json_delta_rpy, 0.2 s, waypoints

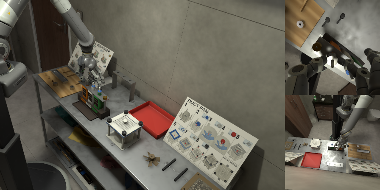R 421 -313 181, 0 0 -100, -7 -100 0, 25, tips 0 -26 175, 30 95 176, 0 22 178, -30 96 176. Base. Camera -779 -708 978, 82 2 -57, 11 -99 13

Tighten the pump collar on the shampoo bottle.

{"arm": {"position": {"x": 0.0, "y": -0.7, "z": -0.1}, "rotation": {"roll": 0.0, "pitch": 0.0, "yaw": -3.5}, "grip": 0.07, "thumb": {"thumb_x": 0.0, "thumb_y": 22.1, "thumb_z": -8.6}, "index": {"index_x": 0.0, "index_y": -0.3, "index_z": 0.1}, "middle": {"middle_x": 0.0, "middle_y": -33.2, "middle_z": -15.9}, "ring": {"ring_x": 0.0, "ring_y": -0.4, "ring_z": 0.2}}, "base": {"forward": 0.0, "left": -0.1, "turn_left": 0.0}}
